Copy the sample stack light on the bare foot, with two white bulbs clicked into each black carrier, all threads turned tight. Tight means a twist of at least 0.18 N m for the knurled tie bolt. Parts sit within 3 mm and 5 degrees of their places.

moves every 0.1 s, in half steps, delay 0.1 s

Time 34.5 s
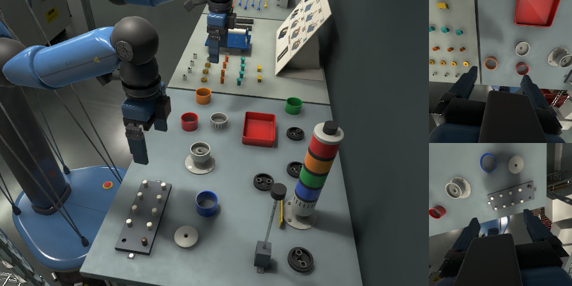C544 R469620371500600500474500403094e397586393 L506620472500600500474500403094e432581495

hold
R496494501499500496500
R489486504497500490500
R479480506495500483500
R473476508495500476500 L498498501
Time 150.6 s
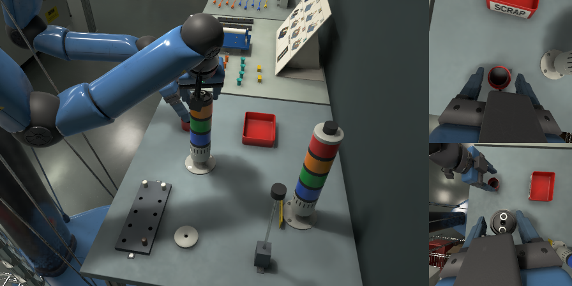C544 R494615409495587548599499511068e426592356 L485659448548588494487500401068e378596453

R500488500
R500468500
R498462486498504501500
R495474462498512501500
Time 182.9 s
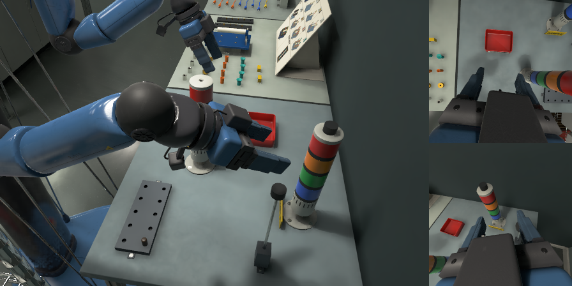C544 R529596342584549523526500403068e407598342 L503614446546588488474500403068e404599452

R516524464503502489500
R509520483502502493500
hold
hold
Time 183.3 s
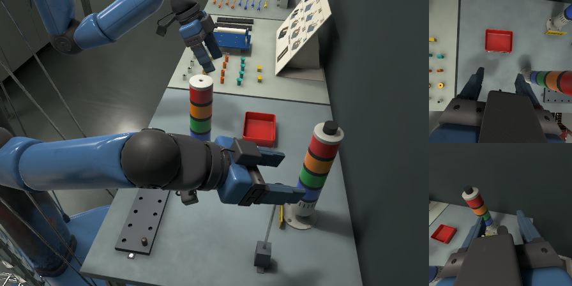C544 R534601333588541524526500403068e407598341 L503614446546588488474500403068e404599452

hold
hold
R499500498500500500482
hold
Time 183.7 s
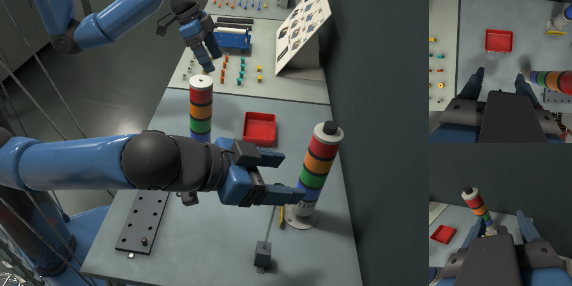C544 R534601333588541523525500403068e407598341 L503614447546588488474500403068e404599452

hold
hold
hold
hold
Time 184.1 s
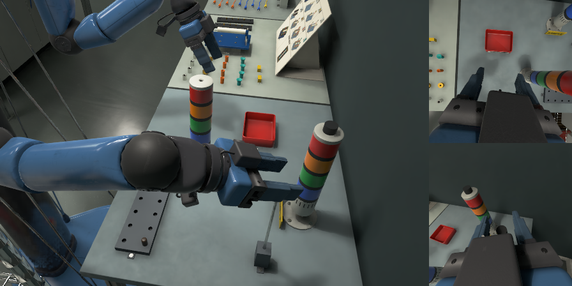C544 R533601333588541523525500403050e407598341 L503614446546588488474500403068e404599452

R499504502
R500510506
R500518508
R499526504
R500528500
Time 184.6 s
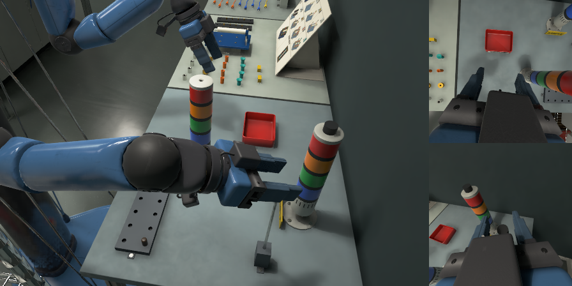C544 R534603334588541523525500403050e407598341 L503614446546588488474500403068e404599452

R499528498
R500520500
R500510500
hold
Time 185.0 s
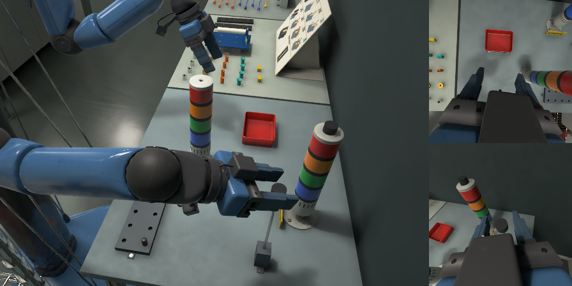C544 R534609334588541523525500403050e406598341 L503614446546588488474500403068e404599452

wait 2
R500498500500500500460
R500498500500500500460
R500498500500500500460
hold
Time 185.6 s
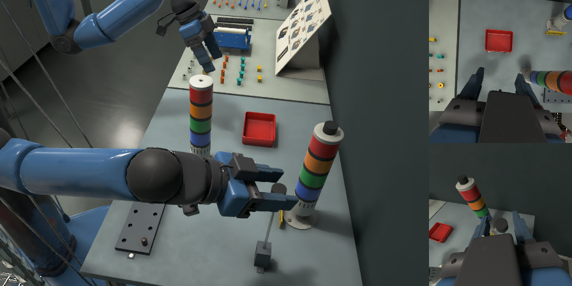C544 R534610334588541523525500403050e406598341 L503614446546588488474500403068e404599452

R500500500500500500460
R498500501500500500467
hold
R500500500
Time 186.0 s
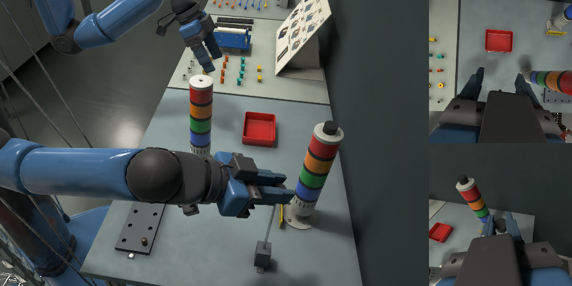C544 R533609334588541523525500403025e405598341 L503614446546588488474500403068e404599452

R500488500
R500466500
R500444500
R500432500
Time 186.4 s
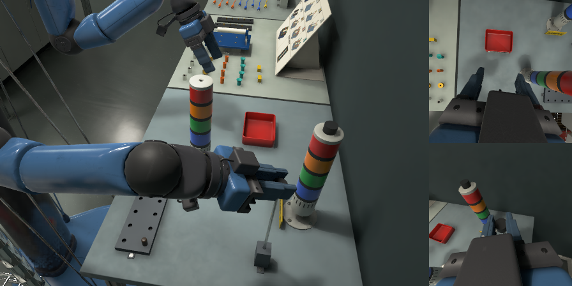C544 R534605334588541523525500403025e406598341 L503614446546588488474500403068e404599452

R495424510500496500500
R486416529500488500500
R477414549500482500500
R470422566500478500500
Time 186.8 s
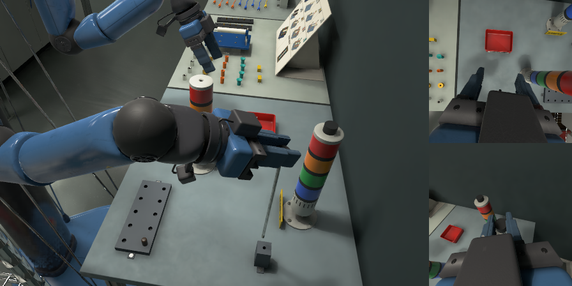C544 R531587338587541528531500405025e410597340 L503614446546588488474500403068e404599452

R465428576499476498500
R463430578499476498500
R462432581500476500500
R462432581502474499500
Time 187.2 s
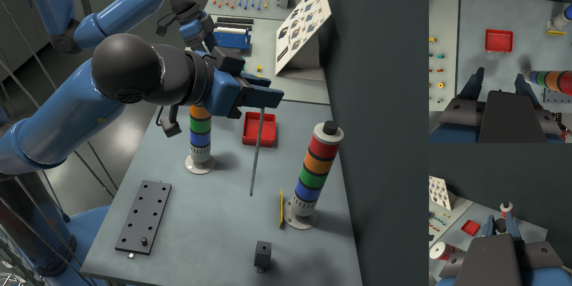C544 R524571354581541542546499411025e413596341 L503614447546588488474500403068e404599452

R462432581502474499500
R460434581500474500500
R460434581500474500500
R458434582500476500500
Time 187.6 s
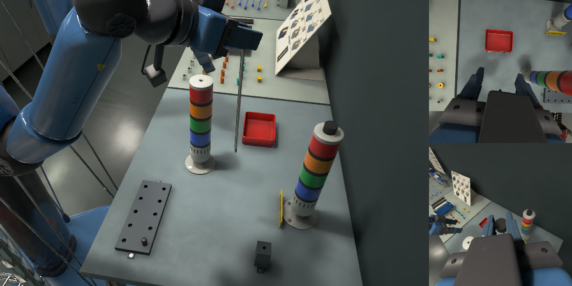C544 R515556372572541557562499422025e421595342 L503614446546588488474500403068e404599452

R458436582500476500500
R459438584500474500500
R459440584500474500500
R457442584502476499500
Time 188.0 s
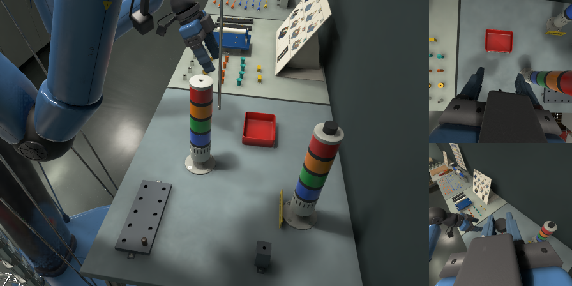C544 R506542390560541569575499434025e432590347 L503614446546588488474500403068e404599452

R458448580502476499500
R460462573500478500500
R471486555500484500500
R484514530500492500500
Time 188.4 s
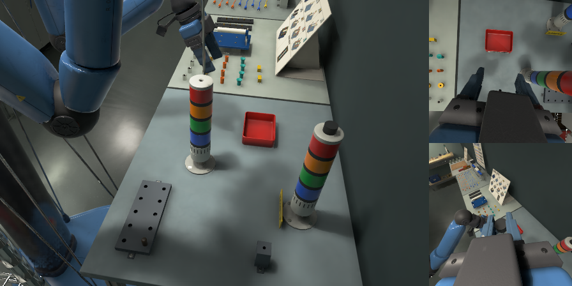C544 R497533407548541578585500448025e441584355 L503614447546588488474500403068e404599452

R495524510500496500500
hold
R499502496
hold
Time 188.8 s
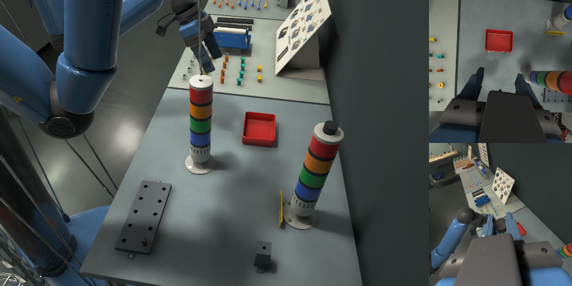C544 R496536409546541579587500450025e438586356 L503614446546588488474500403068e404599452

hold
R503504503501500502500
R507510504
R505514503501500502500
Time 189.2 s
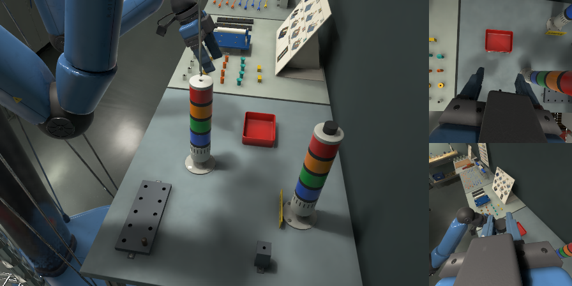C544 R496537410546541579587500450025e438586356 L503614447546588488474500403068e404599452

R500518500
R499520498
R499524498
R498534501
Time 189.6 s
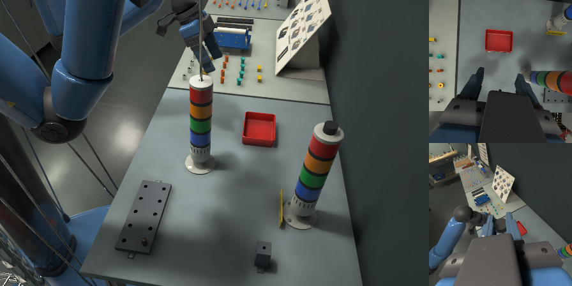C544 R497542410545541579587501450025e435588355 L503614446546588488474500403068e404599452

R498546501
R498556499
R499562498
R499564498
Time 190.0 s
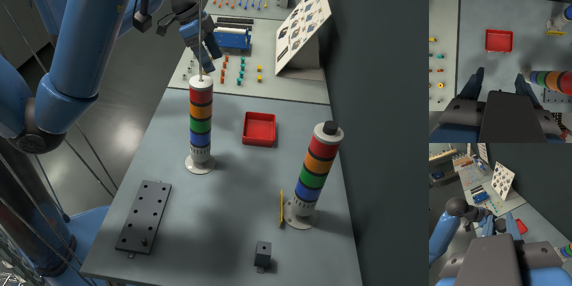C544 R496553410545541579587501450025e425592353 L503614447546588488474500403068e404599452

R498566499
R498566499
R498566499
R498566499
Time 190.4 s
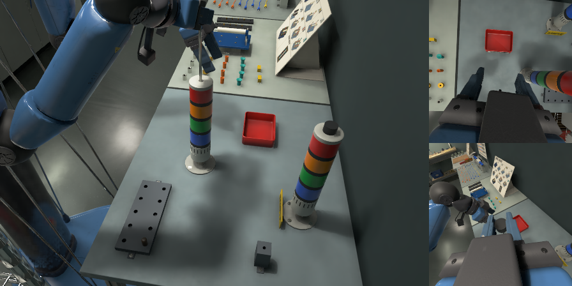C544 R496567410545541579587501450025e413597350 L503614446546588488474500403068e404599452

R498566499
R498564499
R499564498
R499566498
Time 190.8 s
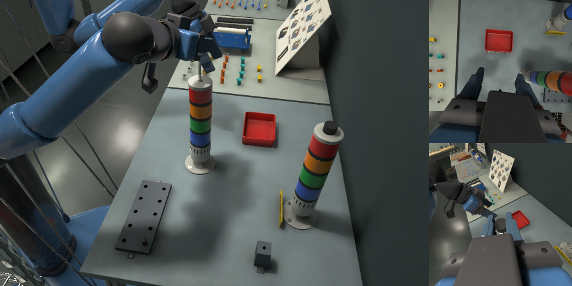C544 R496582409545541579587501450025e403598347 L503614446546588488474500403068e404599452

R498564499
R498550499
R498536501
R500528500
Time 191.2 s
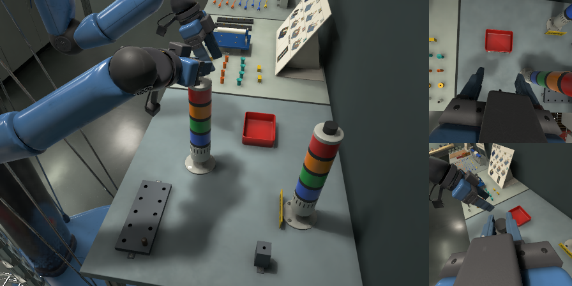C544 R496595409545541579587501450025e396599346 L503614446546588488474500403068e404599452

R499520498
R499510498
hold
hold
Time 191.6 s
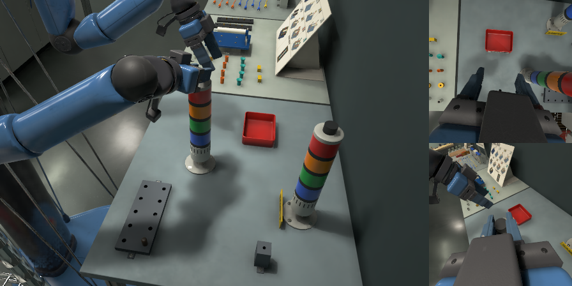C544 R496598410545541579587501450025e395599346 L503614447546588488474500403068e404599452

R499502498500500500525
hold
hold
hold
hold
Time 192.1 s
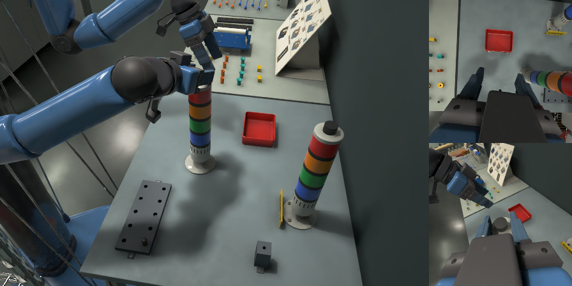C544 R495599409545541579587501450048e395599345 L503614446546588488474500403068e404599452

hold
R500492500
R500480500
R500472500
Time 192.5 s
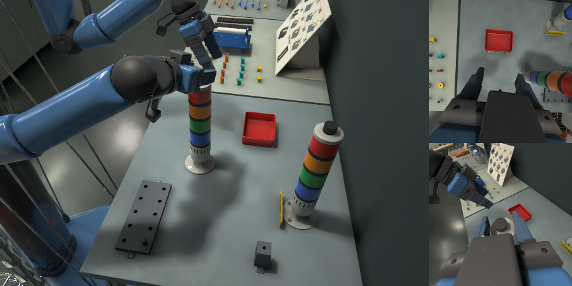C544 R495598409545541579587501450050e395599345 L503614446546588488474500403068e404599452

R500474500
R500482500
hold
hold
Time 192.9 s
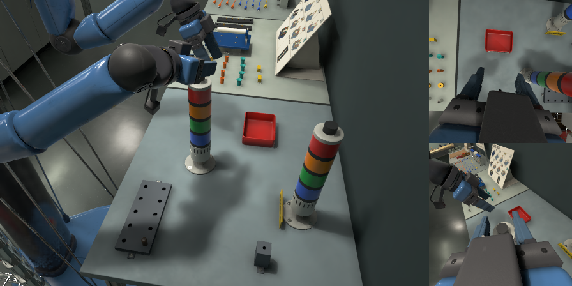C544 R496593409545541579587501450050e397599346 L503614446546588488474500403068e404599452

hold
R500498500 B497500500
B486500500
B471501500
B458503501
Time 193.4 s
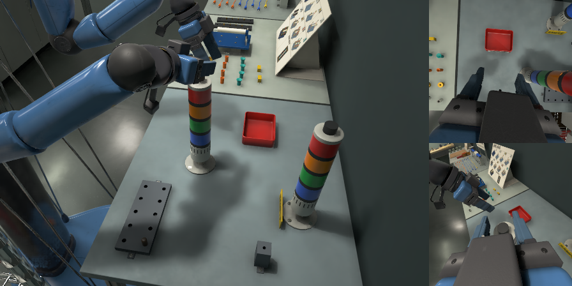C544 R494593409545541579587501450050e394599346 L501615447546588488474500403068e402599453

B449504501
B444504501
B445503500
B450503500
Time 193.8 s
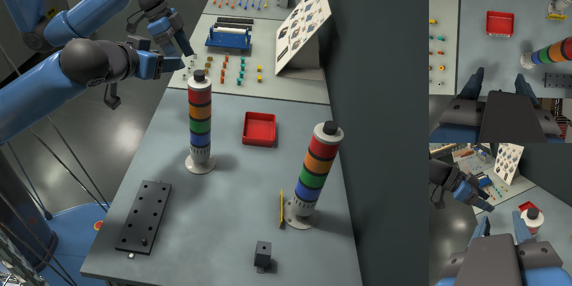C544 R471593413545541579587501450050e373599350 L479614450546588488474500403068e381599456

B459502500
B472502500
B487501500
hold
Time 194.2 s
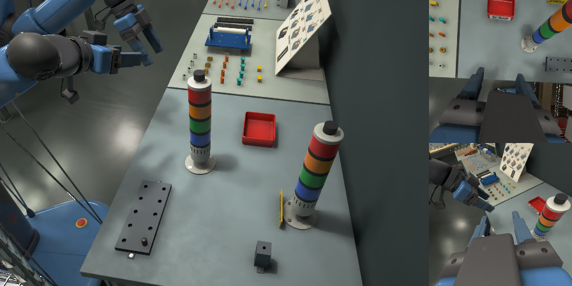C544 R452592416545541579587501450050e355599352 L460614453547588488474500403068e362599459

hold
hold
hold
hold
